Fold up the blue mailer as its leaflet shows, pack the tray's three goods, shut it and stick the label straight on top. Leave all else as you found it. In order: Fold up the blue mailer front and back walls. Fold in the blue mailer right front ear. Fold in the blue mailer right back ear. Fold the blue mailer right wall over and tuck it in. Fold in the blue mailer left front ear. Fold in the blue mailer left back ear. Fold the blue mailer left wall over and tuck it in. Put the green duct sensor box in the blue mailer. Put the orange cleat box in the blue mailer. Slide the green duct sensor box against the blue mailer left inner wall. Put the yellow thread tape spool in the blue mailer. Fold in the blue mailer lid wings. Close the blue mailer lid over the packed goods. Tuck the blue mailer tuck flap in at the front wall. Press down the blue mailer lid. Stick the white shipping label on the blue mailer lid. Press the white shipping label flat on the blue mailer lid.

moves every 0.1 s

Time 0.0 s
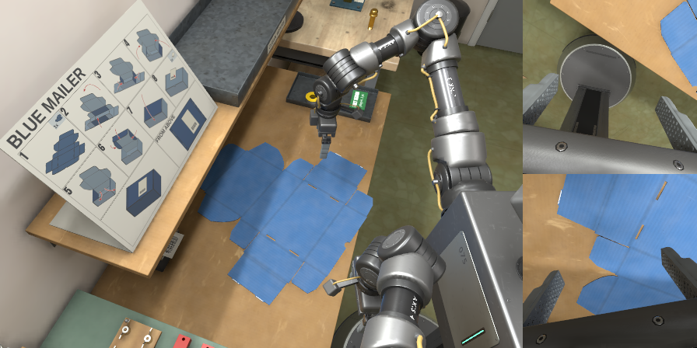C553 R546728450500600500500500400110e602637465 L555721324500600500500500600110e538634267

hold
B497500501
B489500503
B477500506
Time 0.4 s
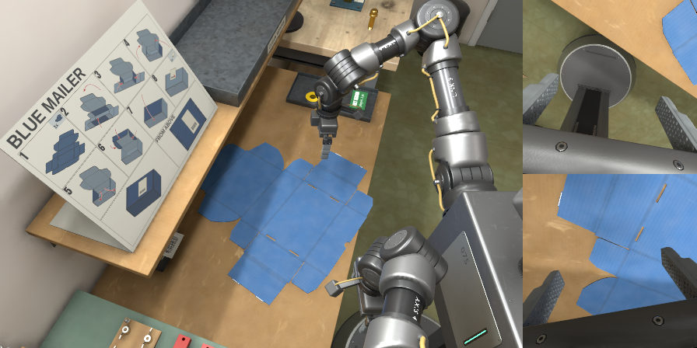C553 R547728450500600500500500400110e604637465 L556721324501600500499500600110e540634267

B466500509
B456500512
B449499514
B442499516
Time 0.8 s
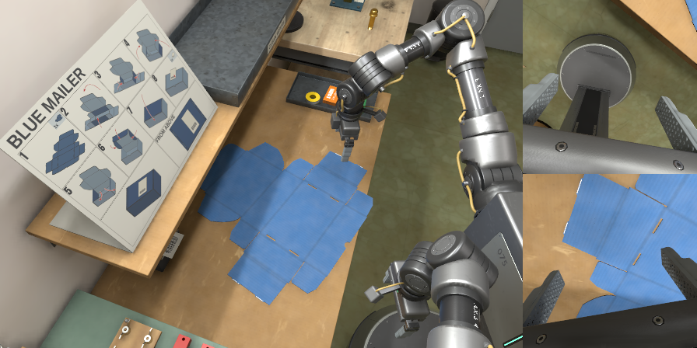C553 R563728447500600500504500400110e617637464 L578721321500600500495500600110e559634264

B437499517
B434499517
B432499518
B435499516
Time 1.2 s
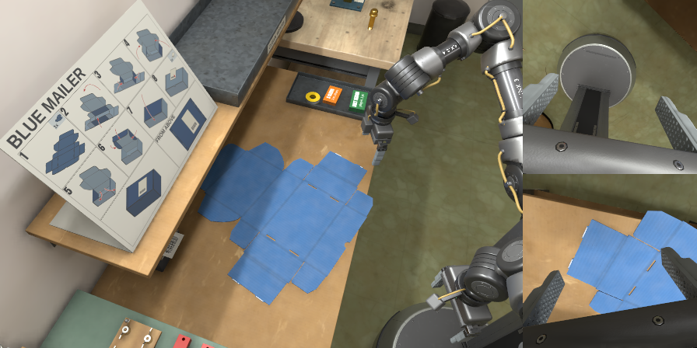C553 R582728444500600500509500400110e637637464 L603721320500600500491500600110e590634261

B439499515
B443499515
B451499513
B460499510
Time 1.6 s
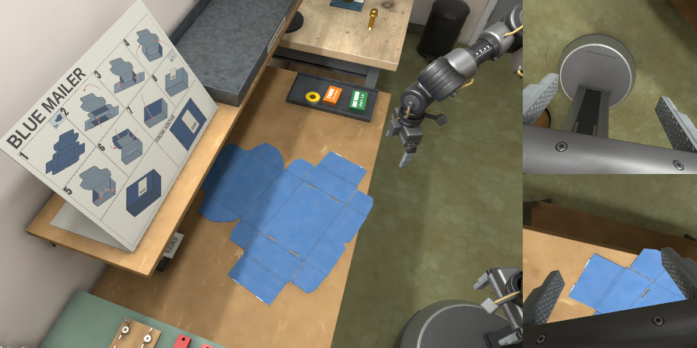C553 R603728442500600500514500401110e655637464 L630720319500600500486500599110e617634259

B470500507
B481500504
hold
hold
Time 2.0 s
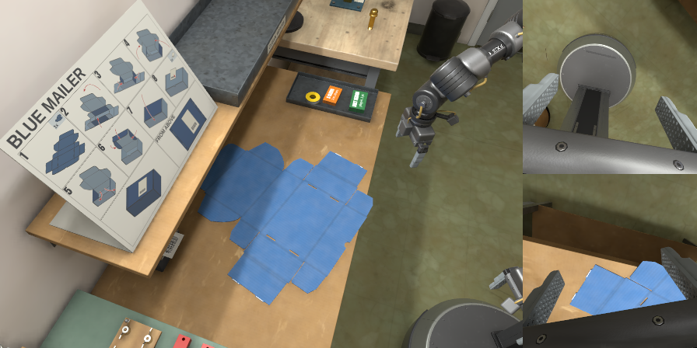C553 R609728442500600500515500401110e662637465 L636720319500600500485500599110e627634260

hold
hold
hold
hold
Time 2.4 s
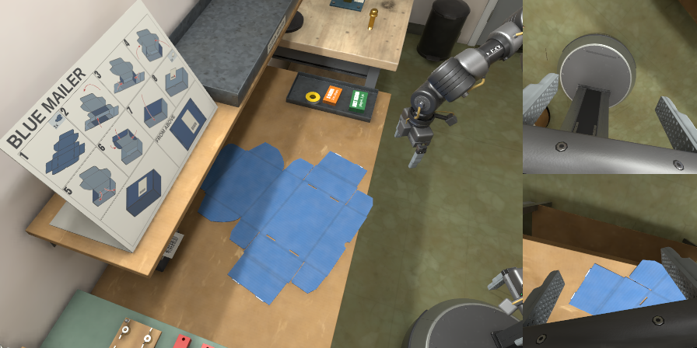C553 R608728442500600500515500401110e662637465 L636720319500600500485500599110e627634259

hold
hold
hold
hold
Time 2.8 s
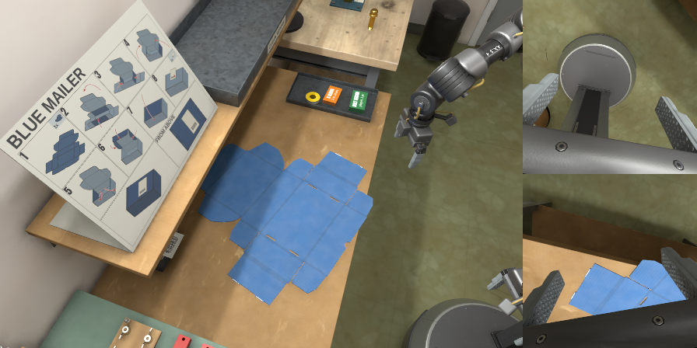C553 R608728442500600500515500401110e662637465 L636721319500600500485500599110e627634259

hold
B500500494
B499500484
B499500471
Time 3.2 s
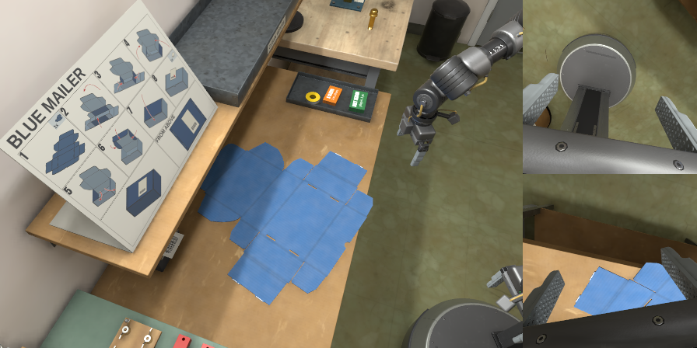C553 R610728444500600500513500401110e664637466 L635721320500600500487500599110e626634261

R502500502 B499500460
B498500450
B498500442
B498500435
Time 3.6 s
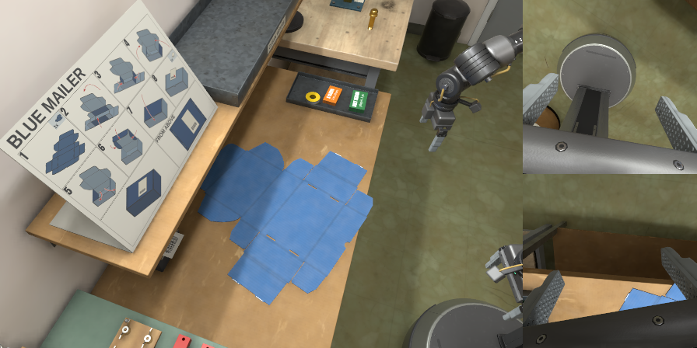C553 R632728460500600500496500400110e686637471 L637721333500600500503500600110e618634274

R501499500 B498500428
L501500501 B497500424
B497500421
B497500420
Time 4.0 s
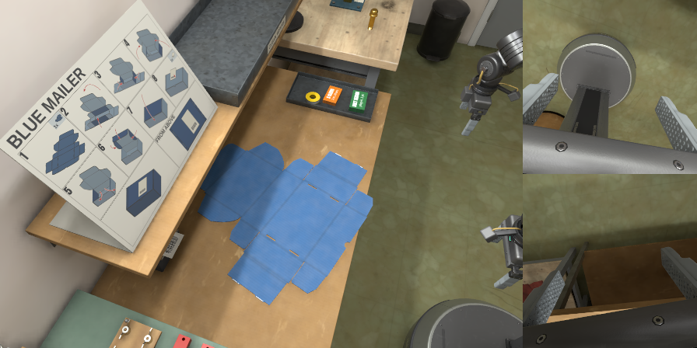C553 R662728474500600500477500403110e720637474 L641721349500600500523500597110e611634297

R501500499 B497500421
B497500424
B498500428
B498500435
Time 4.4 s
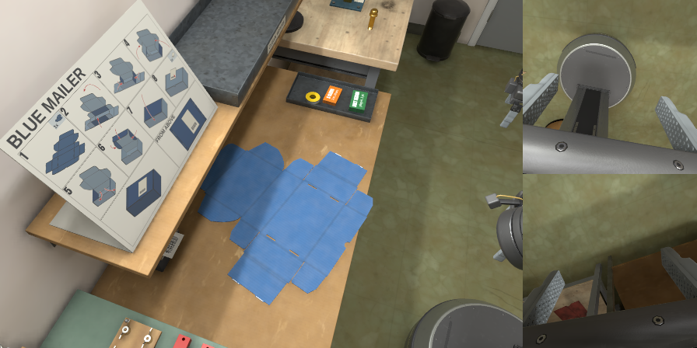C553 R702728482500600500453500412110e755638469 L651721367500600500547500588110e608634322

B498500442
R499499500 L499500499 B498500452
R498499499 B498500462
B499500474
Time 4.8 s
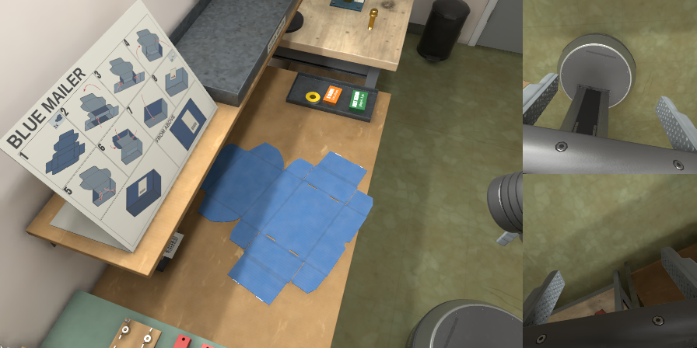C553 R724728482500600500441500419110e777637461 L658721375500600500558500581110e610634338

B500500485
R498500500 L498500499 B501500495
B508500501
B518500505
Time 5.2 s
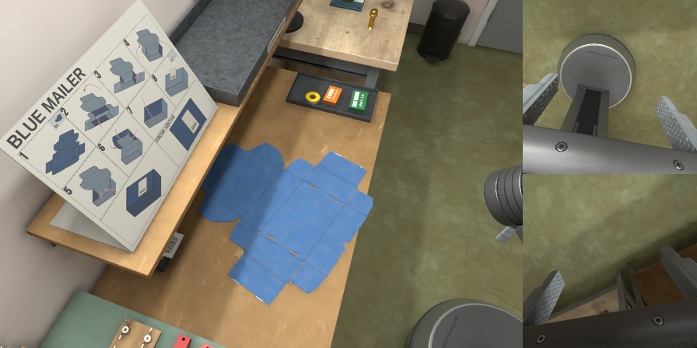C553 R726728482500600500440500420110e780637460 L658720376500600500560500580110e609634341

B530500508
B540500510
R497501502 B549501512
B556501514
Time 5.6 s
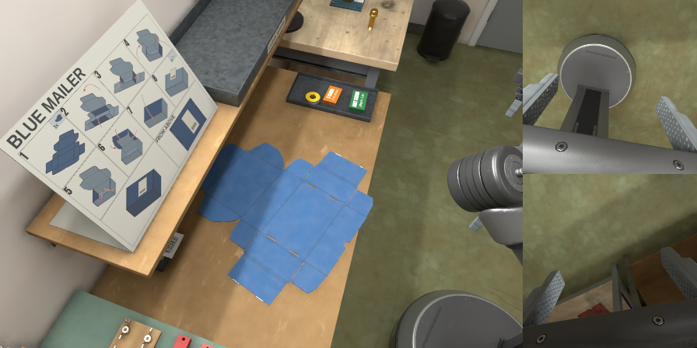C553 R705728494500600500443500418110e763637472 L640720386500600500557500582110e596634348

B561501513
B564501512
B568501514
B567501514
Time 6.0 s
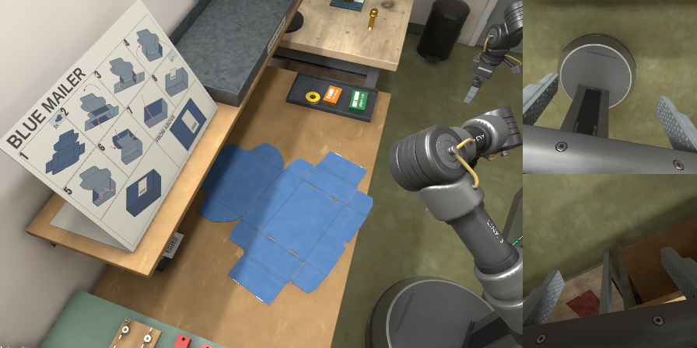C553 R675728510500600500446500416110e734637489 L615721399500600500554500584110e573634358

B566501514
B561501513
B556501511
L502499499 B549501510
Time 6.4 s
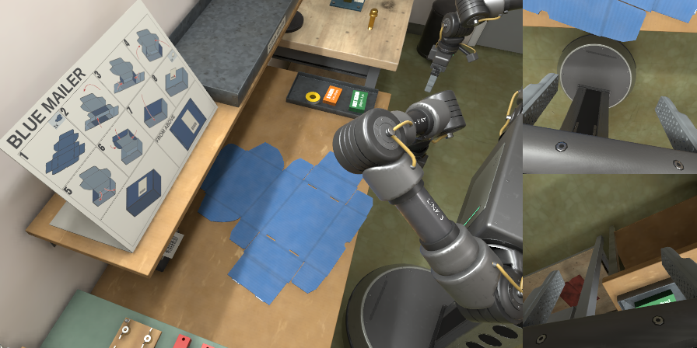C553 R646728523500600500450500414110e706637506 L591721410500600500550500586110e549634368

B540500508
B531500505
B520500504
B509500503
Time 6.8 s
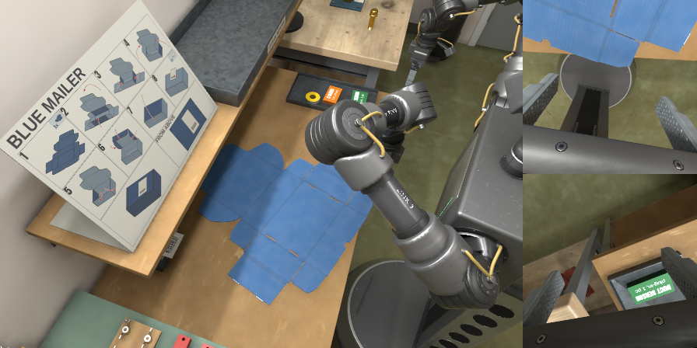C553 R633728529500600500451500413110e691637513 L579721415501600500549500587110e537634373

hold
hold
hold
hold
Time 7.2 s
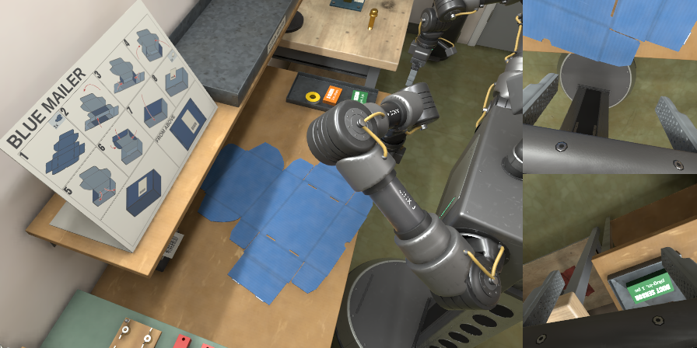C553 R634728529500600500451500413110e690637514 L580720415500600500549500587110e537634373

hold
hold
hold
hold
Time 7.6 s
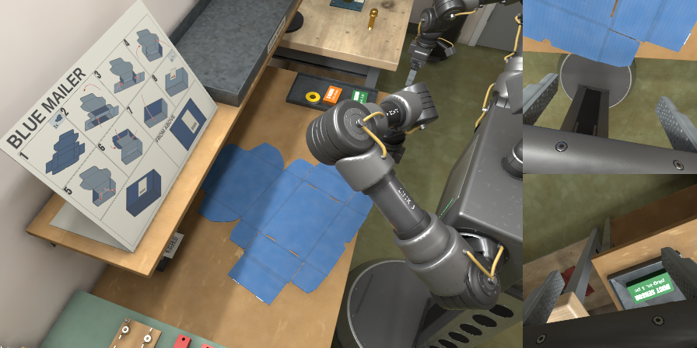C553 R634728529500600500451500413110e690637514 L580721415500600500549500587110e537634373

hold
hold
R500497500 L500497500
R500491500e500492500 L500491500e500492500
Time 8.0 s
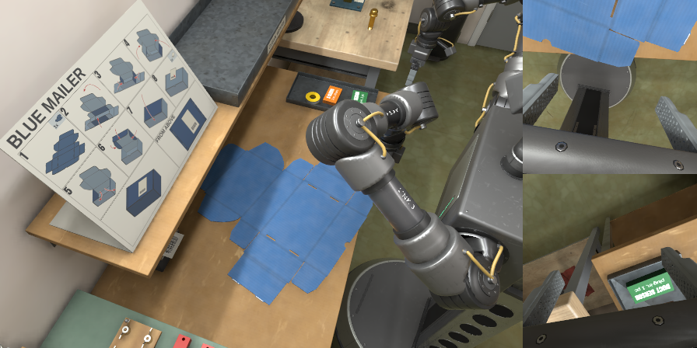C553 R634728529500600500451500413110e690637514 L580720415500600500549500587110e537634373

R500484500e500484500 L500484499e500484500
R500477499e500477500 L500478499e500478500
R500473499e500475498 L500473499e501474498
R500474499e500476499 L500474500e501475499
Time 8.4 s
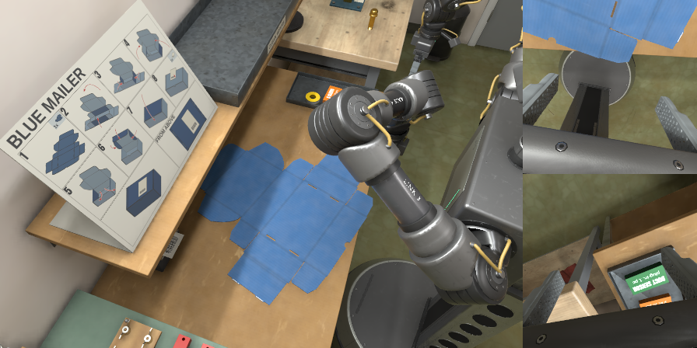C553 R634718529500600500451500413110e690629513 L580711415500600500549500587110e537626373

R500474500e500476499 L500474500e501475499
R500477500e500477500 L500477500e500477500
R500477500e500477500 L500477500e500478500
R500478500e500477500 L500478500e500478500
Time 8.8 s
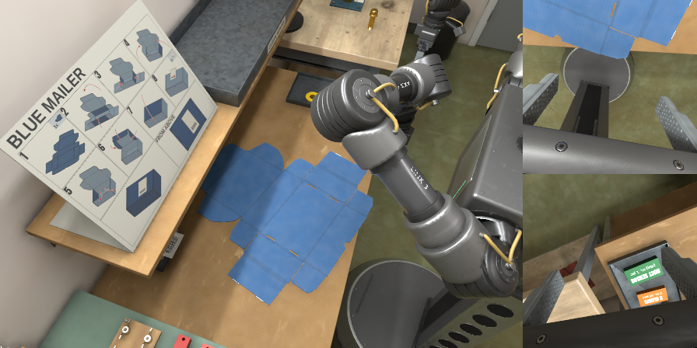C553 R634710529500600500451500413110e690620513 L580702415500600500549500587110e537616373

R500478500e500478500 L500478500e500478500
R500478500e500479500 L500479500e500478500
R500479500e500479501 L500479500e500479501
R500479500e500478501 L500479500e499479501
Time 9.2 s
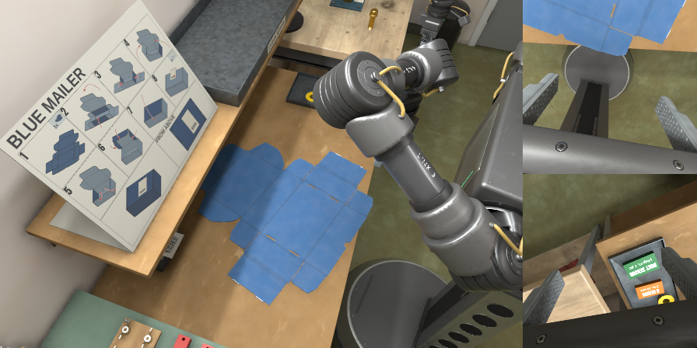C553 R634700529500600500451500413110e690611513 L580693415500600500549500587110e537608373

R500477499e500477500 L500477499e499477500
R500478499e500478501 L500479499e500478500
R500483499e500481502 L500483499e499481502
R500491500e499488502 L500491500e499489503
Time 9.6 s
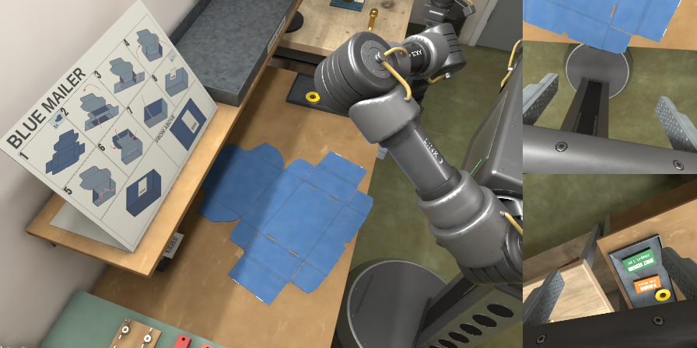C553 R634693529500600500451500413110e690603513 L580686415500600500549500587110e537599373

hold
hold
hold
hold
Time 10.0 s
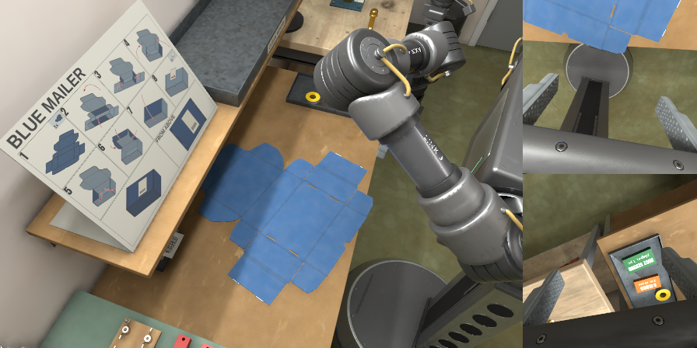C553 R634693529500600500451500413110e690602514 L580685415500600500549500587110e537598374

hold
hold
L500500500500498499500
R500500500 L500500501501496498500
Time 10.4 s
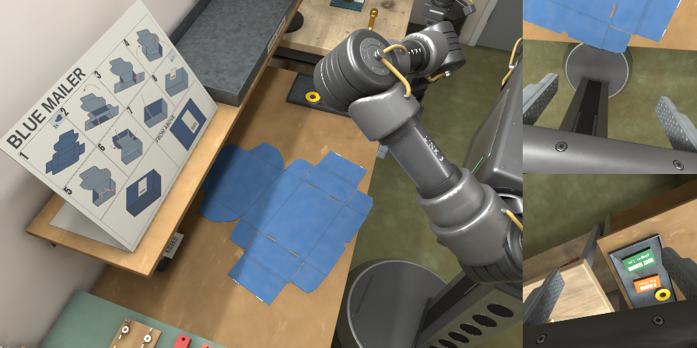C553 R634693529500600500451500413110e690602514 L580685415501600500547500588110e537598373

L501500502501494498500
L502500503502491497500
L502500504502488495500
L502501505502486494500
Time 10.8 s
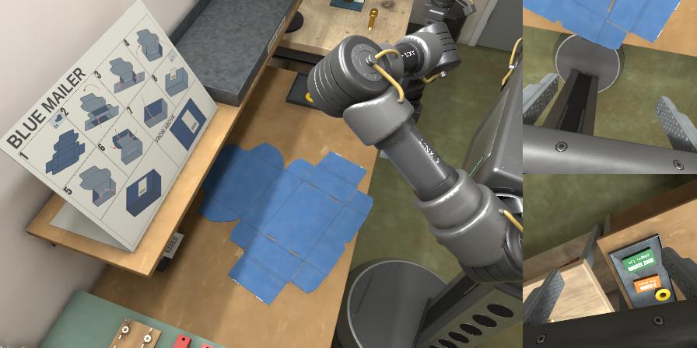C553 R634693529500600500451500413110e690602514 L581685416505600502538496593110e534600372

L502501506502483493500
L502501507502481492500
L502501508502478491500e485512491
L502501508502475489500e484513489
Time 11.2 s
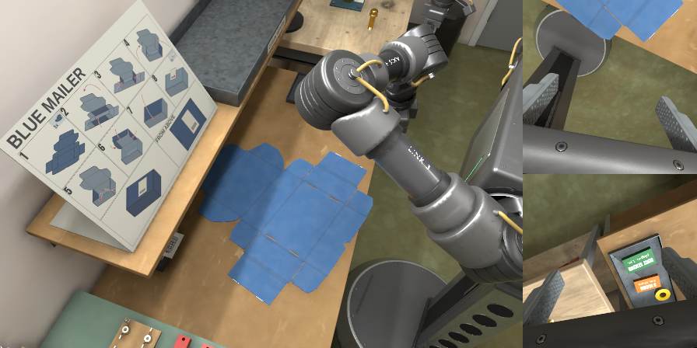C553 R634693529500600500451500413110e690602514 L582686419515598508508490599110e529605370

L502500509502473488500
L501500509501471486500
L500500511500468485500
L499499511498466484500e482521485
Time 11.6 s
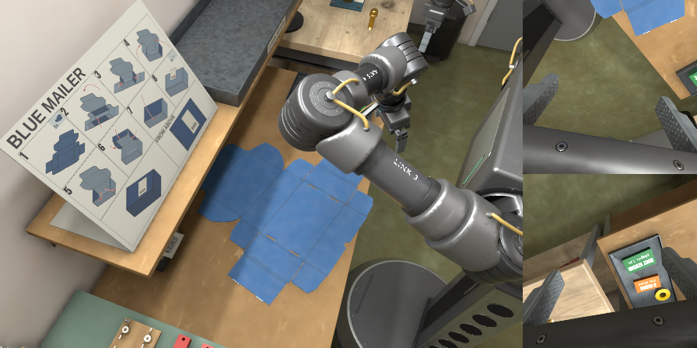C553 R634693529500600500451500413110e690602514 L582686423528594518466492594110e522613365

L498499512497465482500e483522484
L497499512496463480500e482525482
L495499512495462478500e482528481
L492499512493461477500
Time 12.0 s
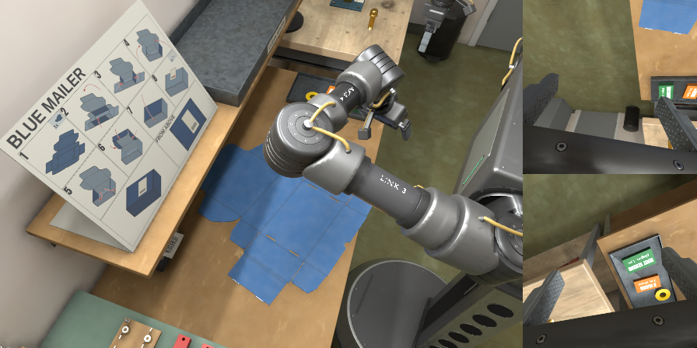C553 R634693529500600500451500413110e690602514 L580686428541586530425513565110e515622358

L489499513491459475500
L487499512490458474500e484530476
L485500512489458472500e485531474
L482500510488458470500e487533473
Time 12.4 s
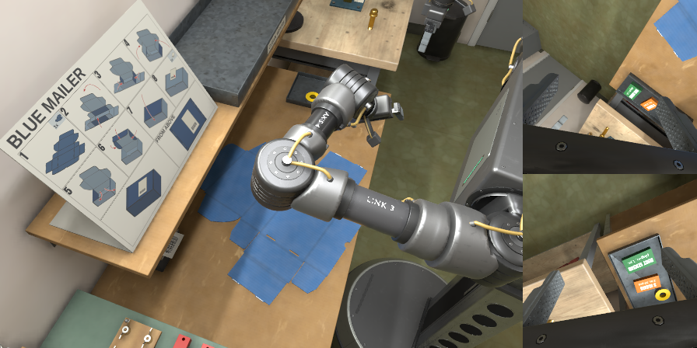C553 R634693529500600500451500413110e690602514 L575686433549574545414549513110e509634349

L479501510487458468500e488535472
L476503508486458466500e491532470
L474505507485458465500
L471506505484459464500
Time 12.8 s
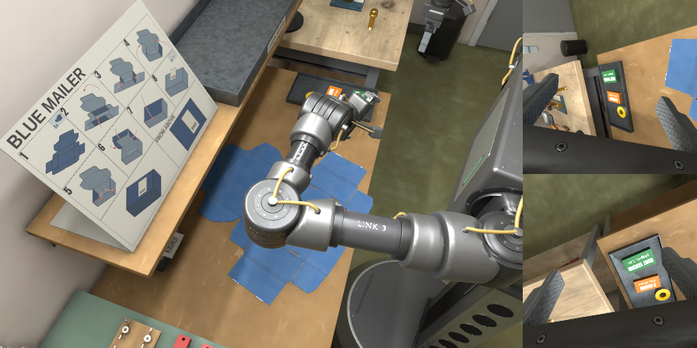C553 R634693529500600500451500413110e690602514 L565687436550561561454579459110e505647338

L469508503484460462500
L466510501484460460500e498530466
L465512498485461460500
L463513496485461459500
